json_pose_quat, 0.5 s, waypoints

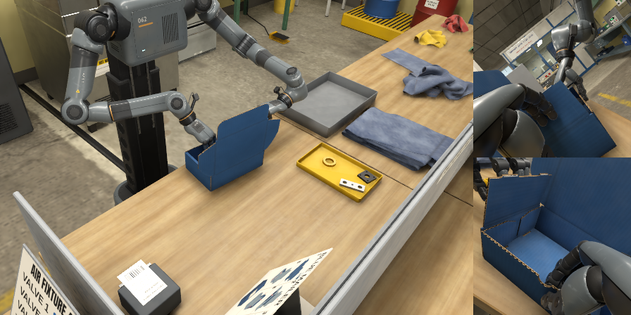R 433 -28 875, -5 25 -97, 99 11 -2, 0, tips 17 39 123, 24 54 124, 6 52 123, -13 49 120. L 510 151 927, -4 -51 -86, 8 86 -51, 57, tips 17 -11 123, 27 -83 124, 6 -85 125, -16 -83 121. Base. Camera 1296 -775 1804, -52 55 -65, 69 72 5
{"right": {"position": [0.433, -0.028, 0.875], "rotation": [0.102, -0.664, -0.737, -0.076], "gripper": 0.000, "thumb": [0.017, 0.039, 0.123], "index": [0.024, 0.054, 0.124], "middle": [0.006, 0.052, 0.123], "ring": [-0.013, 0.049, 0.120]}, "left": {"position": [0.510, 0.151, 0.927], "rotation": [0.007, -0.041, -0.963, 0.266], "gripper": 0.057, "thumb": [0.017, -0.011, 0.123], "index": [0.027, -0.083, 0.124], "middle": [0.006, -0.085, 0.125], "ring": [-0.016, -0.083, 0.121]}, "base": [0.000, 0.000, 0.000]}

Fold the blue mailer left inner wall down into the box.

{"right": {"position": [0.432, -0.029, 0.867], "rotation": [0.105, -0.665, -0.736, -0.070], "thumb": [0.019, 0.065, 0.110], "index": [0.023, 0.038, 0.117], "middle": [0.006, 0.046, 0.121], "ring": [-0.013, 0.047, 0.119]}, "left": {"position": [0.509, 0.112, 0.910], "rotation": [0.013, -0.038, -0.934, 0.356], "middle": [0.006, -0.086, 0.125], "ring": [-0.016, -0.082, 0.120]}}
